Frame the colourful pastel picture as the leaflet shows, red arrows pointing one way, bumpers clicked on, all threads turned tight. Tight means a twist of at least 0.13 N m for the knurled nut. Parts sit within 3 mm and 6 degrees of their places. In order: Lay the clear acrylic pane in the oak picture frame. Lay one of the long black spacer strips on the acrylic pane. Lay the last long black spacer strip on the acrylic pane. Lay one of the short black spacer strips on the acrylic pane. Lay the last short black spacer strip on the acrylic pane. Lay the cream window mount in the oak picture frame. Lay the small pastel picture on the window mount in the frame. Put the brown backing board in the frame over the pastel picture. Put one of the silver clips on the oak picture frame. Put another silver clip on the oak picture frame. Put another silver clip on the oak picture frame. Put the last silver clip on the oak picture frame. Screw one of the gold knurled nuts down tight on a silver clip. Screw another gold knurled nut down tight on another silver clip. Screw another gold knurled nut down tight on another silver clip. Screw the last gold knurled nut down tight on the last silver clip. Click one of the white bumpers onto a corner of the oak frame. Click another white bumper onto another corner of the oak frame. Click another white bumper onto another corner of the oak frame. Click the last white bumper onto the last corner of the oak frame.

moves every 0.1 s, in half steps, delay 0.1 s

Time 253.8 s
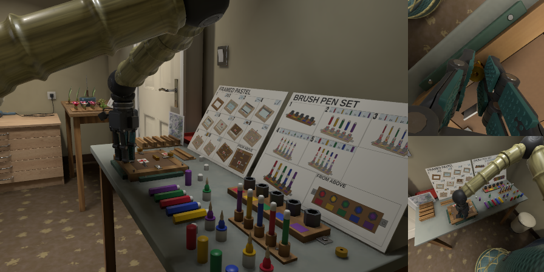C512 R438570492500600501564499577016e497466398

R500500500498600500500e485472508
R500500500500602500500e483468507
R500500500500604500500e481466507
R500500500500606500500e479466509
R498500500500604500500e477464510
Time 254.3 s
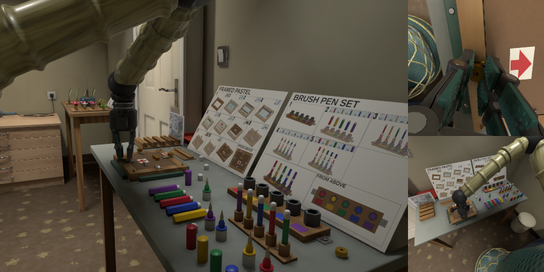C512 R438570492500600500599500489016e492457400

R498500500500604500500e475464510
R500500500498604500500e473462510
R498500500498604500500e472460513
R498500500500604500500e470458513
R498500498500606500500e464454514
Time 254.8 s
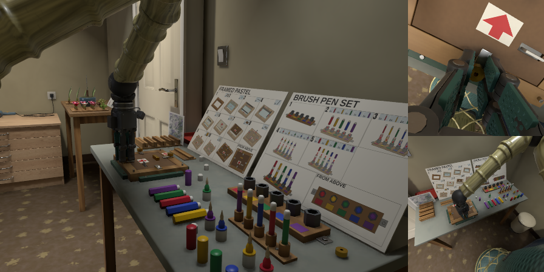C512 R438570492500600500544500410016e484447403

R498500498500608500500e458452517
R498500498498610500500e454452517
R498500500498610500500e449450520
R498500500498602500500e449452522
R498500498500576498500
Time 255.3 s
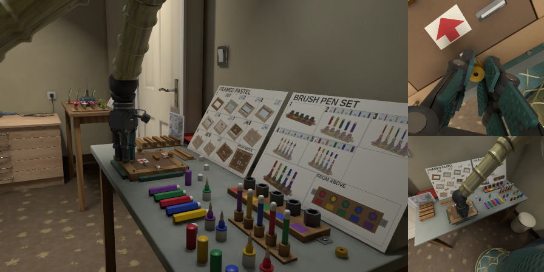C512 R438570492499600500447500415016e472434408

R498500498500548498500e456464517
R498500498500524500500
hold
hold
R498500500498502500510
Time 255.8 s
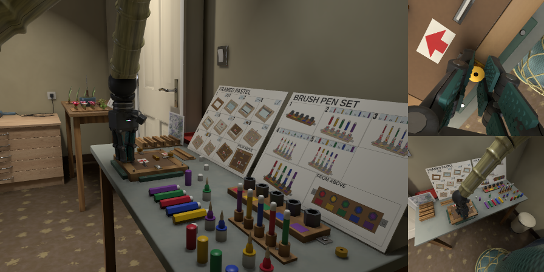C512 R438570492500600501430501429016e466429410

R498500500498500500508
hold
hold
hold
hold
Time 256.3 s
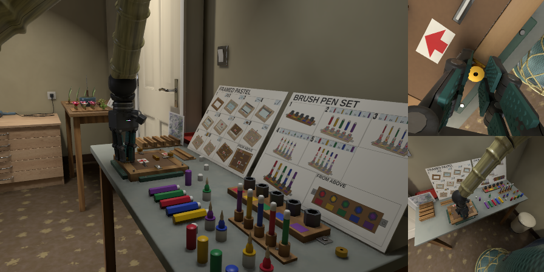C512 R438570492500600500430500429024e466429410

R500498500500488500500
R500498500500448500500
R500500500500414500500e549540480
R502502500500400500500
R502502500500398500500e553550479
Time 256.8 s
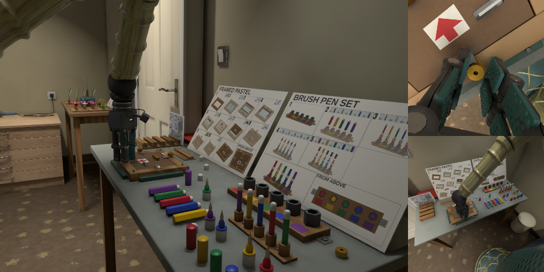C512 R438570492500600500479500402024e475436407

R498500500500398500500
R498500500500398500500e544548483
R500500500500400500500
R500500500500412500500e530538487
R500500500500450500500
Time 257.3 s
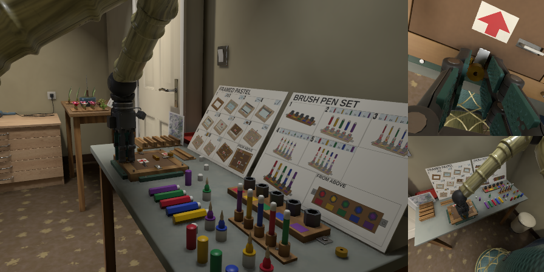C512 R438570492500600500566500425024e486448402

R498500500500486500476
hold
hold
hold
R500500500500512500500
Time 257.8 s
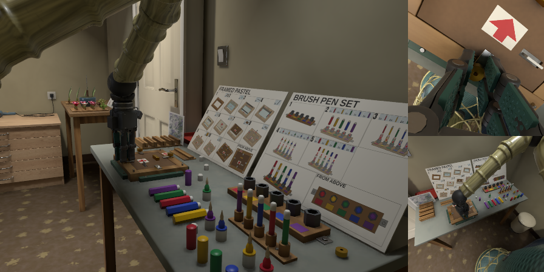C512 R438570492500600500571500430016e486449402

R500500498500552500500e485480506
R500500498500588500500
R498500498498596500500e466460514
R500500498498582500500
R500500498500552500500
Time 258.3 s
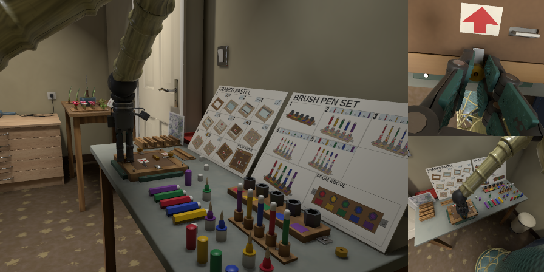C512 R438570492500600500515500401016e480441404

hold
hold
hold
R500500498498506500510
hold
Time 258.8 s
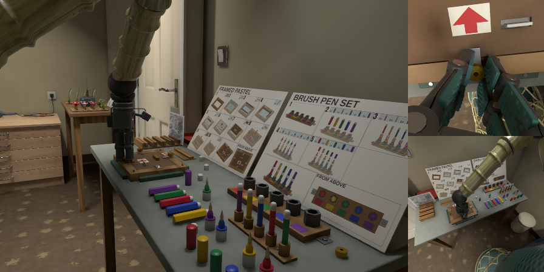C512 R438570492500600500508500400018e479440405

R498500498500506500500
R498500500
R500490500e503500493
R500474502e504496485
R500444500e498480472
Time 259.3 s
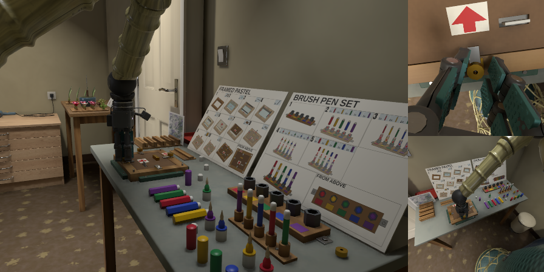C512 R438567492500600500505500400026e479439404

R498410500e491466457
R512404486500492500500e500472437
R538424462500480500500e519490414
R565456437498468500514e538512397
R583482420498460500500e549532387
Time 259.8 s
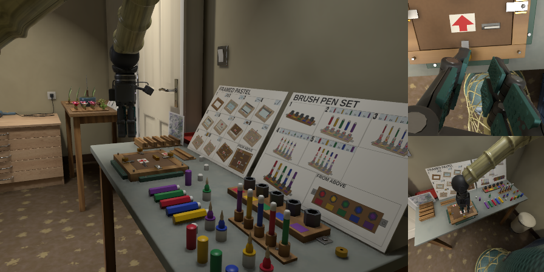C512 R446547484500600501519500402029e482435383

R590498413498456500500e550542379
R591502411498454500500e543546378
R591502411498454500500e535550377
R591504411500452500500e525552379
R593504410500452498500e517554380
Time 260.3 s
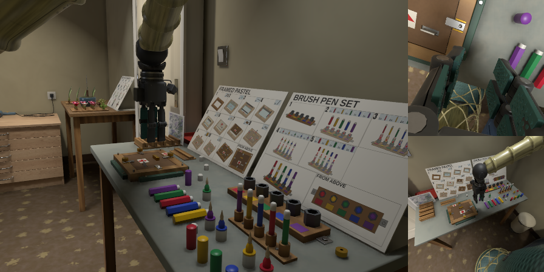C512 R471547460499600501559501419040e492448348

R593502408498454498500e512558383
R593500410498454498500e505558388
R593502410498454498500e499558393
R591502411498454498500e494560398
R590502413498454498500e489560407
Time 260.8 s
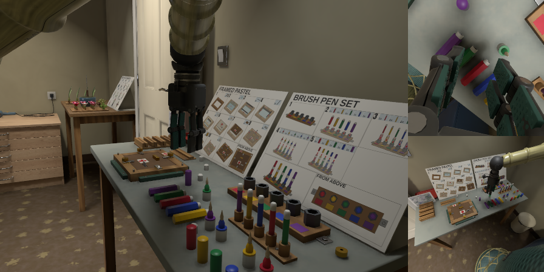C512 R496547435500600501588501452040e493465317

R592502413498454498500e486560413
R592502413498452498500
R591502411498452498500
R591502411498454498500
R592502413500454498500e480554440
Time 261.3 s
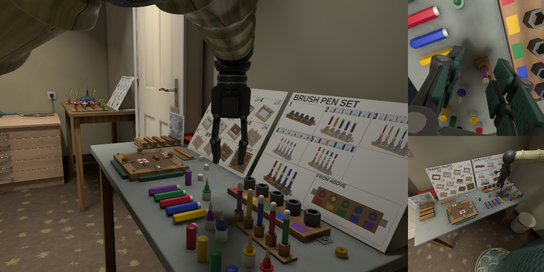C512 R521547410499600501600501494040e488480295

R591502411500454498500e482554448
R591502411498454498500e481544454
R592500413498454498500e485536466
R590506417498456498500
R591520421498460498500
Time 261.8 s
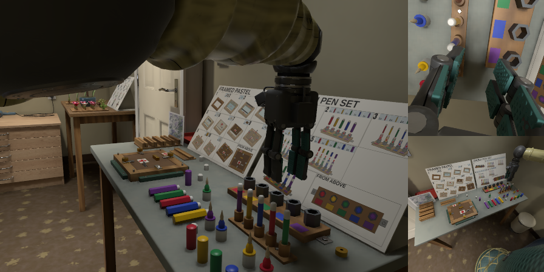C512 R546547386499600501593501537040e483492283

R584546442498470498500
R570576471
R555580487
R536558494
R518530499499500496500
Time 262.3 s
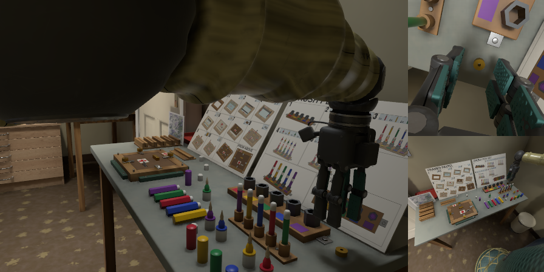C512 R563564376499600500587501549040e485493286

hold
R499500504
hold
hold
hold
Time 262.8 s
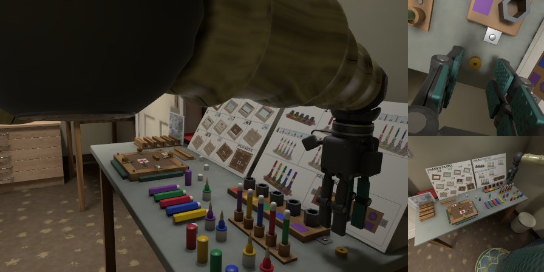C512 R564565377500600500587500549040e486493286

R501514496500500500490
R505528493
R505544491e502518498
R503552493
R502544498
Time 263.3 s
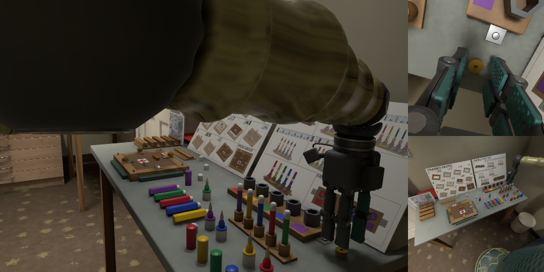C512 R565574375500600500587500549030e486496286

R498528500
R496514503
hold
hold
R498498500500500500470
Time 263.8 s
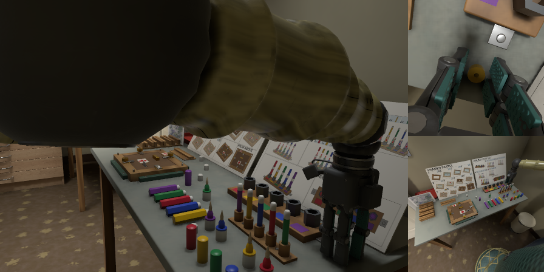C512 R565579375500600500587500549030e487497287

hold
hold
hold
hold
hold
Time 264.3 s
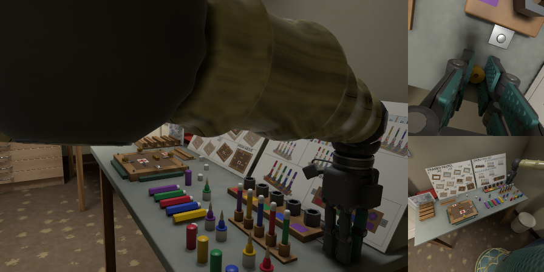C512 R565578375500600500587500549016e487497287

hold
hold
hold
R498500502
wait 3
R498482502
R498462502
R498428500
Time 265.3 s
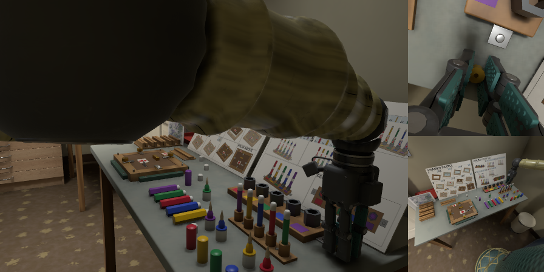C512 R565575375500600500587500549016e486496286

R497402505
R481394519500490500500e496482499
R463404538498478500500
R439442564498462500500
R422474583500446500500
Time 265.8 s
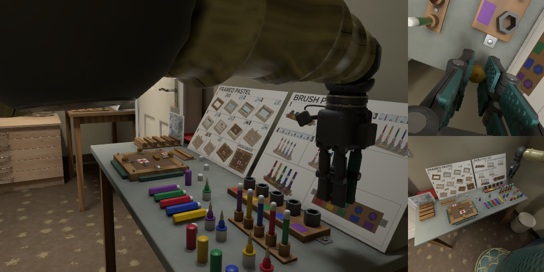C512 R557552383500600500578500563016e485490287

R413492591500442500500
R411496591500442502500e515480530
R411498591500440502500e518480538
R415502590500440502500e519474542
R415502590502440502500e520468551
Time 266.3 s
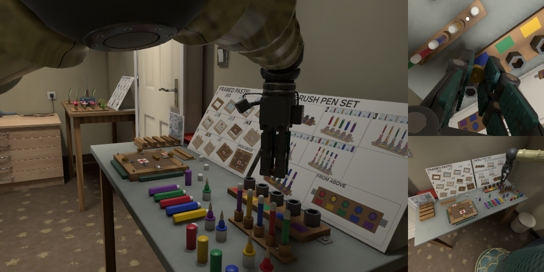C512 R534550408501600499532500595016e490483297

R413504591502442502500e521470557
R411504591500442500500e524474563
R413506591500442502500
R413510591502440502500
R413512591502440502500e521474582
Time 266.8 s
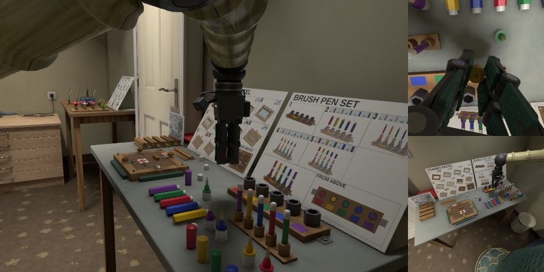C512 R511552433500600500477500597016e496474316

R413510591500442502500e522478588
R413510591500442502500e521480594
R413512591502442502500e517482596
R413514589502442502500e514486599
R413512591502440500500e511488606
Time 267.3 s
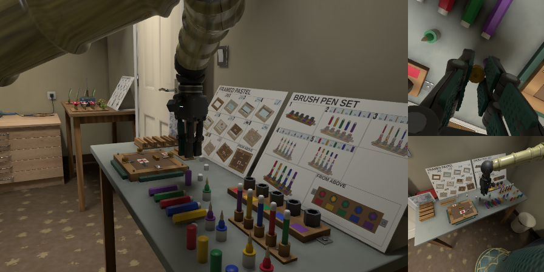C512 R488555458500600500429500570016e501468342

R415514588502442500500e507492608
R419526580500452502500e506500602
R430536570502464502500e504512592
R453538548502482502500
R473530524
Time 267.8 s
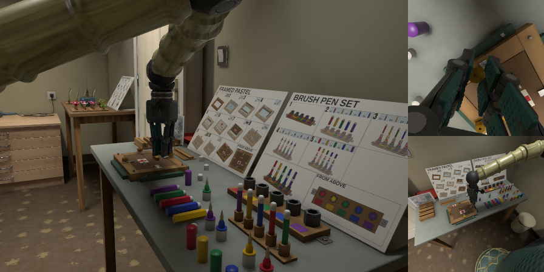C512 R469562478500600500408500539016e503468368

R487516510
hold
R498502500500498500500
R500500500
hold
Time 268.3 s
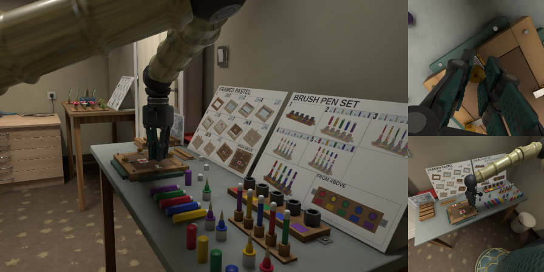C512 R468565479500600500407500538016e503469370

hold
hold
R500504498500490500500
R500508498500476500500
R502512500500458500500
R502516500500448500500e508522499
